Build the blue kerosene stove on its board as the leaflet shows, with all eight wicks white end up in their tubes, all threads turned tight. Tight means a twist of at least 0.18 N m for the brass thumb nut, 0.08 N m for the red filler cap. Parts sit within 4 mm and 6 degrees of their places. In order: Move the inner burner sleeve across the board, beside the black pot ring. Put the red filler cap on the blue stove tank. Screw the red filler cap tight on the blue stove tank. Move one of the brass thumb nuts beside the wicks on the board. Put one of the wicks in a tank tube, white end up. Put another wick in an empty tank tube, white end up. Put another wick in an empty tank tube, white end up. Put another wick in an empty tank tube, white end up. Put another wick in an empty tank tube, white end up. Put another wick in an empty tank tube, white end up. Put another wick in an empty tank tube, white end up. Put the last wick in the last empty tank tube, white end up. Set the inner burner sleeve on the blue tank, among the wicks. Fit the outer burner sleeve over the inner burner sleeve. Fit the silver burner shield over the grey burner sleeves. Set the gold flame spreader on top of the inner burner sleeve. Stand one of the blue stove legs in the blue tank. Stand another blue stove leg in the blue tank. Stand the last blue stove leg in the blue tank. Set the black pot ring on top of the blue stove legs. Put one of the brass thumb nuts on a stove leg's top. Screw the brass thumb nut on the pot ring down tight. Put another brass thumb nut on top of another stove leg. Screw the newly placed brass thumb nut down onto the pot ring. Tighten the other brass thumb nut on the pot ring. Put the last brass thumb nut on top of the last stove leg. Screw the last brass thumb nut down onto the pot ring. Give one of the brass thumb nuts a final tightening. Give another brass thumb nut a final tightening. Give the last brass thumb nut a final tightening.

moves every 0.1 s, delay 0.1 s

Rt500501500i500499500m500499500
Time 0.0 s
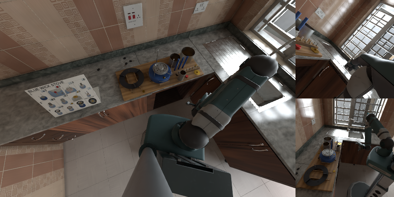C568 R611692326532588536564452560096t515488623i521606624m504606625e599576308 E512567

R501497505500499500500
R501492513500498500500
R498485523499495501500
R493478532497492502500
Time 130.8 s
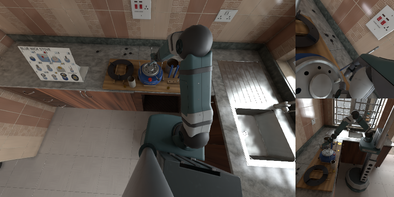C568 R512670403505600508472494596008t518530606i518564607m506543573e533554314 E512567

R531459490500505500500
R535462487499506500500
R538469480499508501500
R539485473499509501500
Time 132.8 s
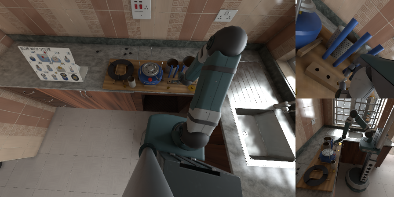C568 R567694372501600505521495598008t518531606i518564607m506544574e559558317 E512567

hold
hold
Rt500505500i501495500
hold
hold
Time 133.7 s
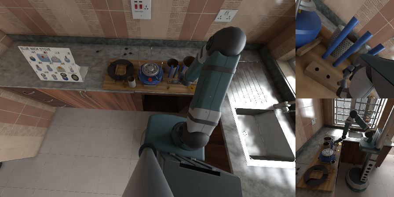C568 R567694372501600506521494598000t518536606i518557608m506544574e559558317 E512567

Rt500500499i500499499m500500499
R500495500t500503499i500499499m500500497
R500488500
R495480498500499500500m500500497
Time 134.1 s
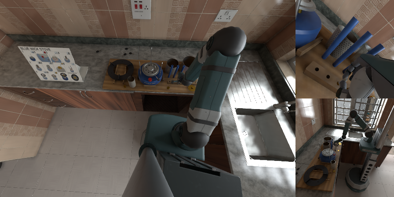C568 R567693372501600506521494598000t518534606i519555607m506544573e559557317 E512567

R487476495500497500500i500498500m500500497
R476474491500495500500i500498499m500500497
R465474487500492500500
R458474485500490500500t500502500i500498499
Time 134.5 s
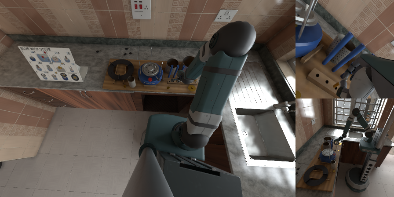C568 R562684370501600506517494598000t518535606i519555608m506544569e555549310 E512567

R456474485499489500500
R455474485499489500500
R454473485500489501500
R454474486500489501500
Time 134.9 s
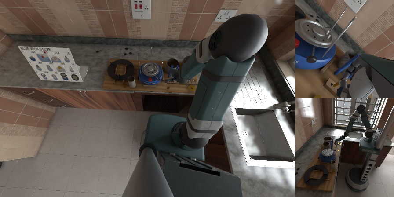C568 R544672364501600506502494600000t518535606i519554608m506544568e546540298 E512567

R453474489499488501500
R454478500499488500500
R456483517500490501500
R461490533500493501500
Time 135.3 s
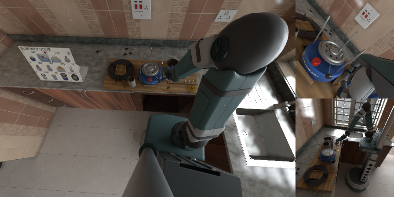C568 R526662361500600506485494599000t518535606i519554608m506544568e540534287 E512567

R468496543500495501500
R474499548500497500500
R477500549500498500500
R477501548500498501500
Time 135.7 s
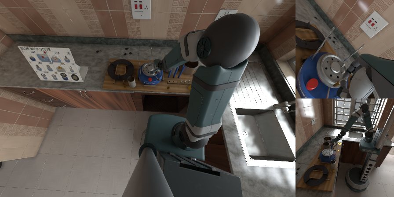C568 R513659377499600506478494597000t518535606i519554608m506544568e536538294 E512567

R478501548
R480504545501499500500
R483510539501499500500
R489516527501499500500
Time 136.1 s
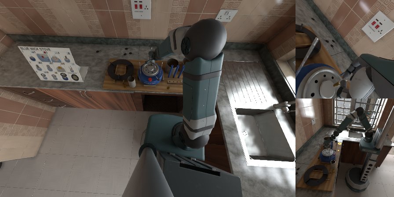C568 R504660397499600505475495597000t518535606i519554608m506544568e532547306 E512567

R495518513
R499514503
hold
hold
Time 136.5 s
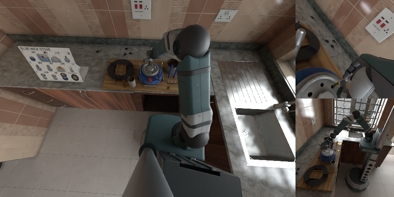C568 R501667404499600505474495597000t518535606i519554608m506544568e529554313 E512567

R500501500
hold
R500502500
R500506500
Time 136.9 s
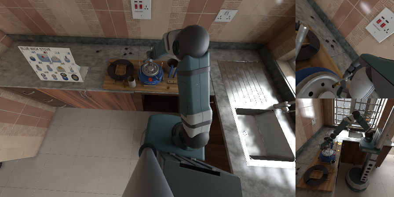C568 R501667404499600506474494596000t518535606i519554608m506544568e529554314 E512567

R500510499
R500514500
R501515500
R501515500
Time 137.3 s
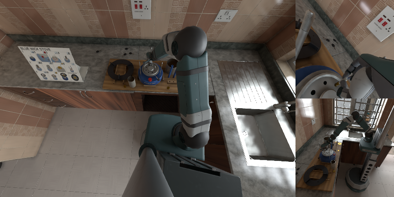C568 R501671404499600506474494596000t518535606i519554608m506544568e529556315 E512567

R500511500
R500506500
hold
hold
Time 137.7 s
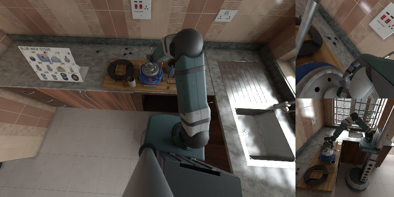C568 R501676404499600506474494596000t518535606i519554608m506544568e528559318 E512567

hold
Rt500501500i500499500
Rt500499500i500501500
Rt500496501i500503500
Rt500494501i499505500
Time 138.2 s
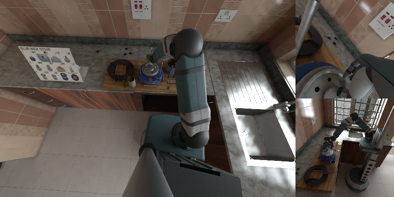C568 R501676404499600506474494596000t518535607i519555608m506544568e528559318 E512567

Rt500494500i499509500m500500502
Rt500498499i499507500m500499503
Rm500499504
R500498499i500501500m500500504
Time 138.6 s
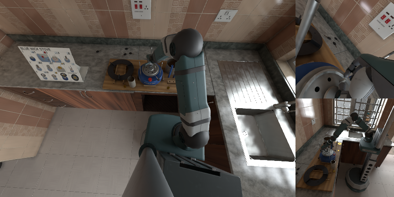C568 R501676404499600506474494596009t517529607i518564608m506543571e528559318 E512567

R500492496t500501500
R501485491
R507482478500501501500
R513482465500502501500
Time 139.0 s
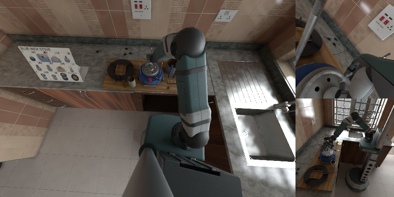C568 R502673402498600506474494596009t517530606i518564608m506543574e529556315 E512567

R518484456499503501500
R521486451499504502500
R522488450499504502500
R523489450499504502500
